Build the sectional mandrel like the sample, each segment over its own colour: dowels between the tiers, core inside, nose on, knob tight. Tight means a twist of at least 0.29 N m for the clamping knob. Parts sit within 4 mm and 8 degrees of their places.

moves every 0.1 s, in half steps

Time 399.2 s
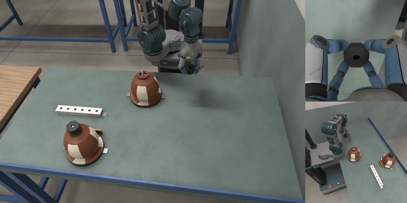C548 R527690472501600500574499568050t500466657i535500657m500535658r466500657e478605522

R384478496501492502500
R384480495501492502500e464498551
R384482495501492502500
R384480496501492502500
R391480495498492501500
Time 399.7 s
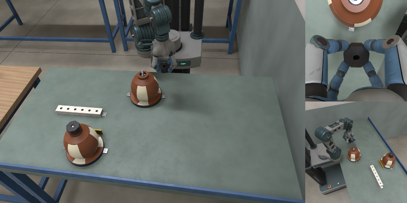C548 R496685471501600501568499573050t500466657i535500657m500535658r466500657e469606536

R396482497498492501500
R408486497499494503500
R426490497501494502500
R448494496501494502500
R464496497
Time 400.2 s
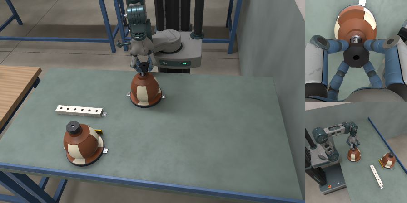C548 R474681470501600501563499578050t500466657i535500657m500535658r466500657e469605541

R483498498
hold
hold
hold
R500500500
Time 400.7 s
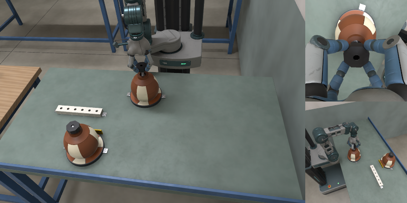C548 R471681470500600501563499578050t500466657i535500657m500535658r466500657e469605541

R500504500500498500500
R499508498500496500500
R499510498
R500512500
R501512502
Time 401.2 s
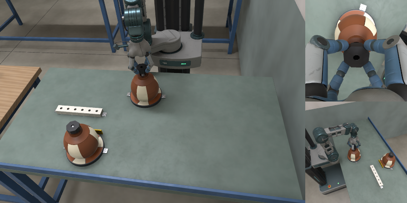C548 R471684470500600501561499579050t500466657i535500657m500535658r466500657e469605540

R500510500
R500510500
R498512501
R500512500
R500510500
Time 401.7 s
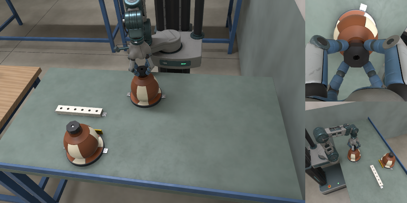C548 R471687470500600501561499579050t500466657i535500657m500535658r466500657e469605540

R500508500
hold
R500500500
hold
hold
hold
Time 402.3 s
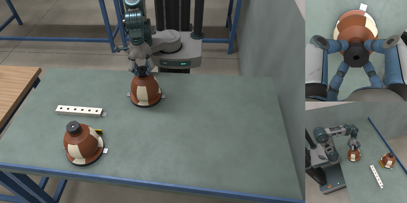C548 R472687470500600501561499579050t500466657i535500657m500535657r466500657e469605540

hold
hold
R498502501500514500500t500514495m501476490r522500491
R498504501500534500500
R498504501500566500500
R497504499500594500500
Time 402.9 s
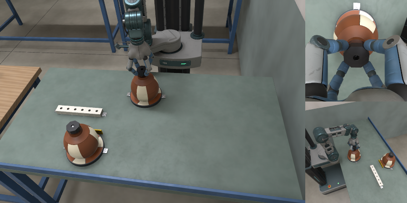C548 R471687470500600500584500554050t500466657i535500657m500535657r466500657e470605540

R497504499502608499500
R498504501500612500500
R498504501500614500500
R498504501500614500500
R498504501502612499500
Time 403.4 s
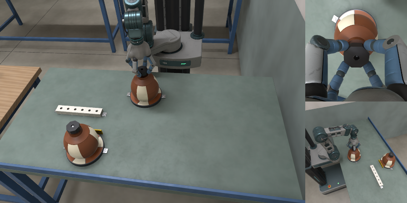C548 R471687470501600500590499456050t500466657i535500657m500535657r466500657e472606540

R498504501500612500500
R498504501500614500500
R498504501500614500500e509502500
R498504501500612500500
R498504501500612500500
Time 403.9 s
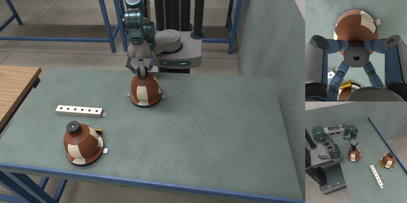C548 R471687470500600499508499400050t500466657i535500657m500535657r466500657e475607541

R500504500500614500500
R500504500500614500500
R498504501500612500500m501476490
R498504501500612500500m501476490
R500504500500614500500m501476490e520504496
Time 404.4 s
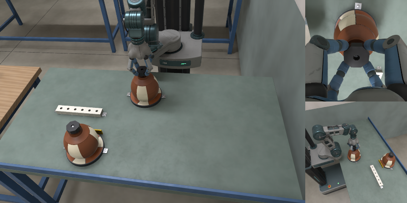C548 R472687470500600499418499442050t500466657i535500657m500535657r466500657e481608541

R500504500500614500500m501476490
R497504499500612500500m501476490
R499504498500612500500m501476490
R500504500500612500500m502476490
R499504498500614500500m502476490
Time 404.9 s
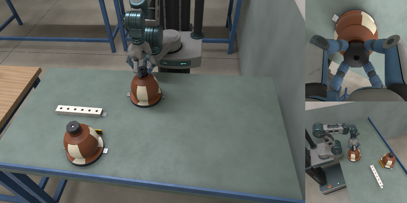C548 R472687470499600500409500540050t500466657i535500657m500535657r466500657e489609539

R499504498500614500500m502476490e530502488
R497504499500612500500m502476490
R497504499500612500500m502476490
R499504498501610502500t500511496i483500493m501482493r517500493
R499504498501590502500t500504499i494500498m500494498r506500498
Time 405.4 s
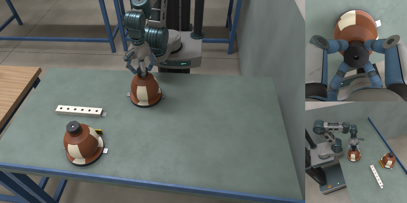C548 R472687470499600501485499599050t500466657i535500657m500535657r466500657e498609536

R498504501500564500500t500499500i501500500m500501500r499500500
R498504501500534500500t500497500i503500500m500503500r497500500
Rt500495500i505500500m500505500r495500500
Rt500494500i506500500m500506500r494500500
Ri504500500m500504500
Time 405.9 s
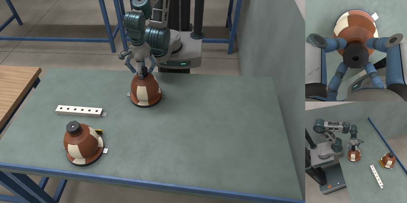C548 R471688470500600501507499600063t500459657i541500657m500541658r459500657e501609534

R500500500500498500500
R500500500500478500500r499500500e485500506
R500500500500454500500
R500500500500424500500
R500500500500400500500
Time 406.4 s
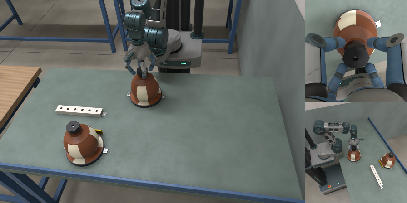C548 R472688470499600501465499594065t500458657i542500657m500542658r458500657e497609536

R500500500500390500500
R500500500500388500500e460498515
R500500500500388500500
R500500500499388498500
R500500500499388498500
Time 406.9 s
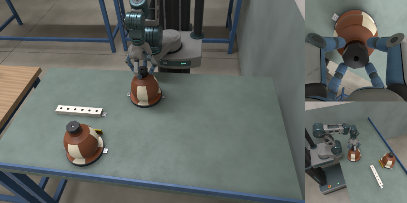C548 R472688470499600499401499517065t500458657i542500657m500542658r458500657e488609539

R500500500500388500500
R498500501500388500500
R499500498500388500500
R499498498500388500500e467494502
R500500500500388500500
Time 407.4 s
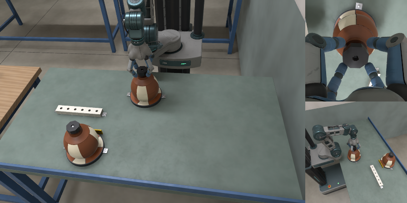C548 R471688470500600499436499423065t500458657i542500657m500542658r458500657e480608541

R498500501500388500500
R500500500500388500500
R502500499500388500500
R500500500500388500500
R500500500500388500500
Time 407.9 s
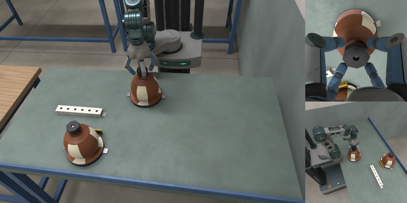C548 R471688470501600499534499406065t500458657i542500657m500542658r458500657e475607541

R500500500500388500500
R500500500500388500500
R500500500501388502500
R500500500500388500500
R500500500500388500500
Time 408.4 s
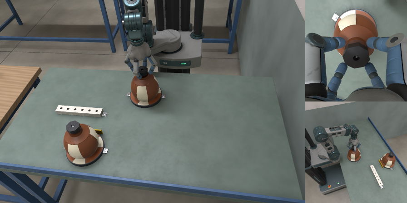C548 R471688470501600501598499482065t500458657i542500657m500542658r458500657e472606540

R500500500498386501500
R500498500498388501500t500504500i496500500m500495500r504500500
R500500500500396500500
R500500500500408500500t500504500i496500500m500495500r504500500
R500500500500444500500t500504500i496500500m500495500r504500500
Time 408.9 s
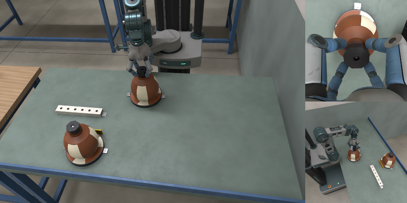C548 R471688470500600501573499568057t500462657i538500657m500538658r462500657e470605539

R500500500500480500500t500504500i496500500m500495500r504500500
R500500500t500504500i496500500m500500499r504500500
Rt500499500i501500500r504500500
R500500500500506500500t500503499i495500499m500492498r505500499
R500500500500534500500t500509497i486500495m500482495r514500495
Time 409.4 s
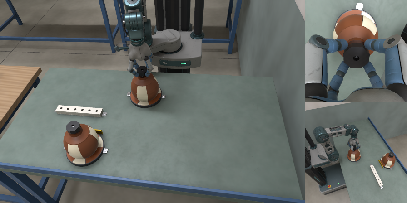C548 R472688470500600501573499568052t500464657i536500657m500536657r465500658e470605539

R500500500500566500500t500515495i477500491m500475491r522500491
R500500500500590500500t500515495i477500491r523500491
R500500500500602500500r522500491
R500500500500608500500e501500502
R500500500500608500500m500477490
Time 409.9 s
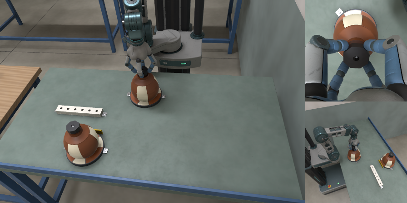C548 R471688470501600500599499487049t500466657i534500657m500534657r466500657e471605540

R500500500500608500500
R500500500500608500500
R500500500500608500500
R499500498500608500500
R499500498502608499500
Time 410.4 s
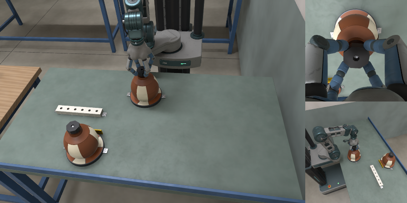C548 R471688470501600499542499409049t500466657i534500657m500534657r466500657e473606541

R499500498500608500500
R499500498500608500500
R499500498500608500500
R499500498500608500500
R499500498500608500500e513504500
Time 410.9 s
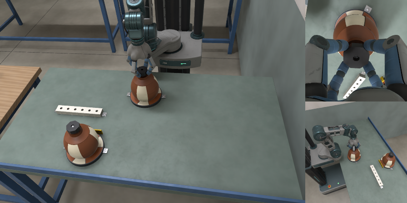C548 R471688470500600499447499415049t500466657i534500657m500534657r466500657e478607541

R499500498500608500500
R499500498500606500500
R499500498500608500500
R499500498500608500500
R499500498500608500500
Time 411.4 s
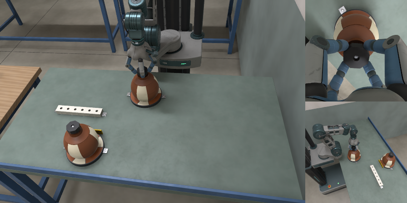C548 R472688470499600500400499499049t500466657i534500657m500534657r466500657e484609540

R499500498500608500500
R499500498500608500500e527502492
R499500498500608500500
R497500499500608500500
R499500498500608500500
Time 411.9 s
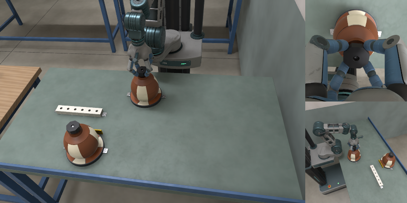C548 R472688470499600500445499584049t500466657i534500657m500534657r466500657e493609538

R499500498500608500500
R497500499501604502500t500510496i484499494m499482493r516499494e529500487
R499500498501584502500t500503499i494500498m500494498r506500498
R497500499500562500500t500499500i501500500m500501500r499500500e534500484
R498500501500534500500t500497500i503500500m500503500r497500500
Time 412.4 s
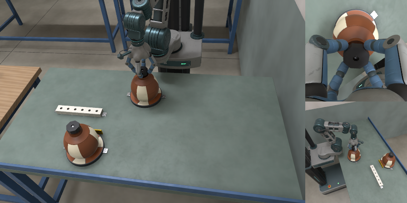C548 R471688470500600501519499598052t500465657i535500657m500536657r464500657e502609533

R500500500t500495500i505500500m500505500r496500500
Rt500494500i506500500m500506500r494500500
hold
R502500499500496500500r497500500
R500500500500478500500m500501500
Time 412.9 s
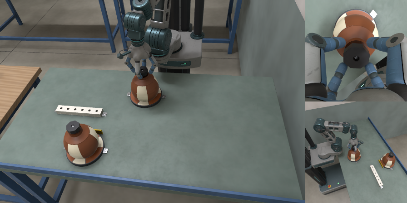C548 R472688470500600501517499598065t500458657i542500657m500542657r458500657e503609533

R498500501500454500500
R500500500500424500500
R500500500500400500500
R500500500500390500500
R500500500499388498500
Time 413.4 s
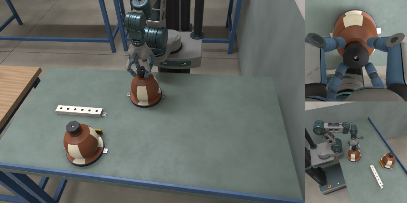C548 R471688470499600500440499580065t500458657i542500657m500542657r458500657e497610536

R500500500499388498500e459498517
R500498500500388500500
R498498501500388500500
R500500500500388500500
R500500500500388500500
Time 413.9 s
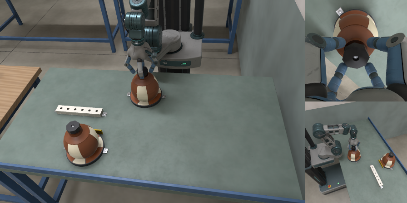C548 R471688470499600499401499488065t500458657i542500657m500542657r458500657e487609540

R500500500500388500500
R500500500500386500500
R500500500500386500500
R500500500502388499500
R500500500502388499500
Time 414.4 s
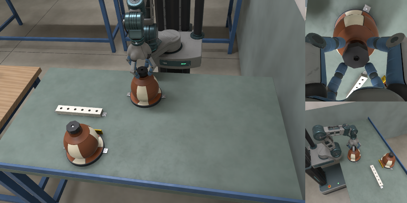C548 R471688470500600499461499408065t500458657i542500657m500542657r458500657e480608541

R502500499500388500500
R500500500500388500500
R500500500500388500500
R500500500500388500500
R500500500500388500500
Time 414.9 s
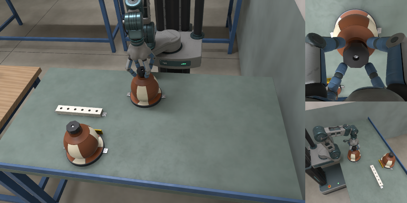C548 R472688470501600500560499420065t500458657i542500657m500542657r458500657e475607540

R500500500500388500500
R502500499500388500500
R500500500500388500500
R500500500500388500500
R500500500500390500500t500504500i496500500m500495500r504500500
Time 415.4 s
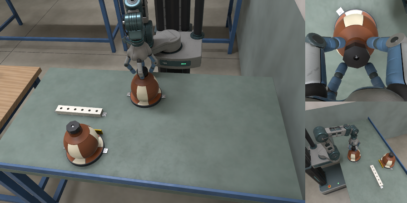C548 R472688470501600501599499511065t500458657i542500657m500542657r458500657e472606539

R500500500500396500500
R500498500500408500500i496500500r504500500
R500500500500444500500t500504500i496500500m500496500r504500500
R500500500500480500500i496500500m500496500r504500500
Rt500504500i496500500m500496500r504500500
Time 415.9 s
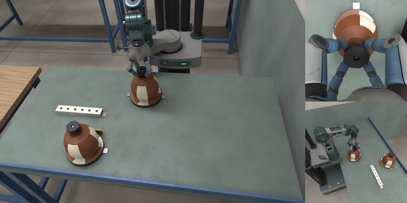C548 R472688470500600502579499561053t500464657i536500657m500536657r464500657e470605539

Rt500504500i496500500m500499500r504500500
R500500500498506501500t500499500i501500500m500501500r504500500
R500500500498534501500t500502500i496500499m500495499r504500499
R500500500500566500500t500508497i487500495m500485495r512500495
R500500500500588500500t500514495i478500492m500477492r520500492
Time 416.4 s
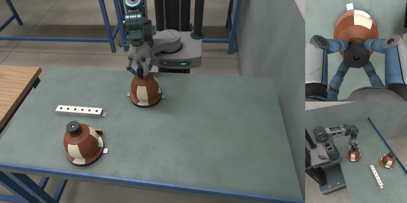C548 R472688470500600501595499532049t500466657i535500657m500534657r467500657e471606539

R500500500500600500500t500515494i477500490m500476490r522500490e501500502
R502500499500606500500t500514495i477500491r521500491
R502500499499606498500m500478491
R502500499500606500500
R502500499500606500500
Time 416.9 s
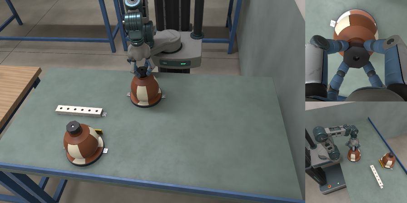C548 R471688470501600500580499440048t500467657i534500657m500533657r467500657e473606540

R502500499500606500500
R502500499500604500500
R502500499500604500500
R504500498500606500500
R504500498500606500500
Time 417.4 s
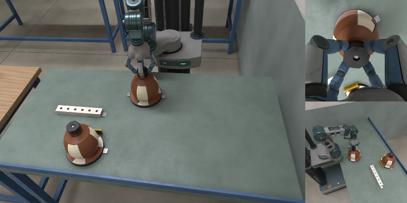C548 R471689470500600499494499400048t500467657i534500657m500533657r467500657e477607540

R504500498500606500500e513504500
R503500496500606500500
R503500496500604500500
R503500496500604500500
R503498496498606501500
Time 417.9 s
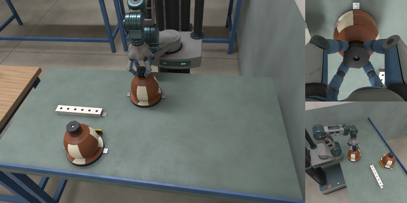C548 R471689470500600500414500449048t500467657i534500657m500533657r467500657e482608540

R503500496498606501500
R503500496500606500500
R501498497500606500500e527500490
R501500497500606500500
R501500497498604501500
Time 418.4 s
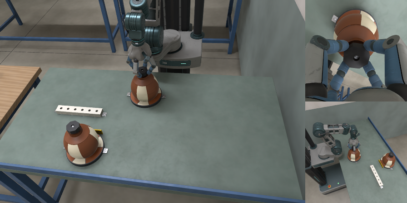C548 R472689470499600500410499543048t500467657i534500657m500534657r467500657e490609539

R500498496500606500500
R500498496500606500500
R501500497500606500500e530502488
R501500497498606501500
R501498497500602500500t500510496i484500494m500483493r516500494
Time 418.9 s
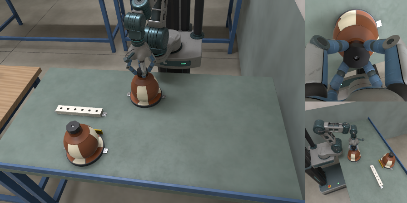C548 R472689470500600500486500599048t500467657i534500657m500534657r467500657e499610535

R501498497500584500500t500503499i494500498m500494498r506500498
R499500498500560500500t500499500i501500500m500501500r499500500e532498480
R499500498500532500500t500497500i503500500m500503500r497500500
R499500498501512502500t500495500i505500500m500505500r495500500
Rt500493500i506500500m500507500r492500500
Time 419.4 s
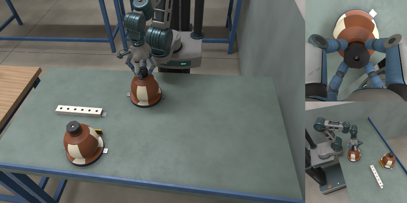C548 R471689470499600501524499597057t500462657i538500657m500538657r463500657e505609532

Rr493500500
R503500501500496500500m500503500r496500500
R500500500500476500500e510500497
R500500500500452500500t500500501
R502500499500424500500
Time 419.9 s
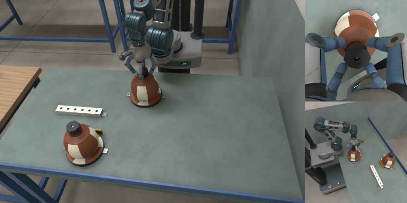C548 R472689470499600501499499600065t500458657i542500657m500542657r458500657e506609531

R498500501500402500500
R498498501500390500500
R500498500500386500500e457500521
R500500500500388500500
R498502501502388499500
